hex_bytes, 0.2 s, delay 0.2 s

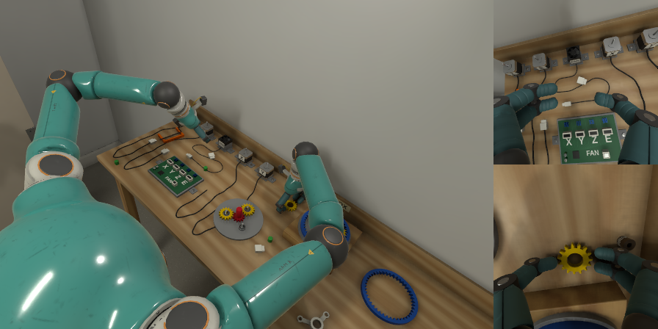R 217 778 643, 0 100 1, 76 -1 65, 50, tips 0 -34 131, 12 33 132, -12 33 132. L -102 638 835, 34 83 43, 58 17 -79, 49, tips 0 34 130, 12 -32 131, -12 -32 131. Base. Camera 782, 6 68 73, 100 -9 0

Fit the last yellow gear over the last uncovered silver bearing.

800800800800800800A738008407F18007C27EE8007C27ED8008008008008008009B0800800800800800800800800800800800800
